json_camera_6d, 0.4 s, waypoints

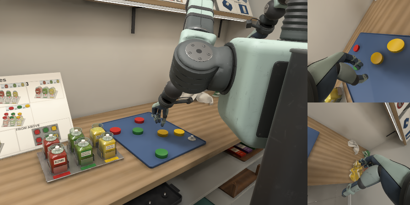R 392 -190 895, -7 94 33, -4 -33 94, 81, tips 13 -10 103, 18 89 104, 3 90 105, -11 90 102. L 28 86 939, -7 95 31, 46 31 -83, 24, tips 13 -21 104, 20 -57 105, 5 -57 105, -9 -34 55. Base. Camera 485, 7 -94 -33
{"right": {"position": [0.392, -0.190, 0.895], "rotation": [-0.997, -0.052, -0.064, -0.043, -0.332, 0.942], "gripper": 0.081, "thumb": [0.013, -0.010, 0.103], "index": [0.018, 0.089, 0.104], "middle": [0.003, 0.090, 0.105], "ring": [-0.011, 0.090, 0.102]}, "left": {"position": [0.028, 0.086, 0.939], "rotation": [0.885, -0.083, 0.458, 0.459, 0.312, -0.832], "gripper": 0.024, "thumb": [0.013, -0.021, 0.104], "index": [0.020, -0.057, 0.105], "middle": [0.005, -0.057, 0.105], "ring": [-0.009, -0.034, 0.055]}, "base": [0.000, 0.000, 0.000]}

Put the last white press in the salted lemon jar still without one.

{"right": {"position": [0.392, -0.190, 0.896], "rotation": [-0.997, -0.051, -0.064, -0.043, -0.333, 0.942], "gripper": 0.081, "thumb": [0.013, -0.010, 0.103], "index": [0.018, 0.089, 0.104], "middle": [0.003, 0.090, 0.105], "ring": [-0.011, 0.090, 0.102]}, "left": {"position": [0.182, 0.114, 0.984], "rotation": [0.878, -0.093, 0.471, 0.474, 0.313, -0.823], "gripper": 0.024, "thumb": [0.013, -0.021, 0.104], "index": [0.020, -0.058, 0.105], "middle": [0.005, -0.057, 0.105], "ring": [-0.009, -0.034, 0.055]}, "base": [0.000, 0.000, 0.000]}
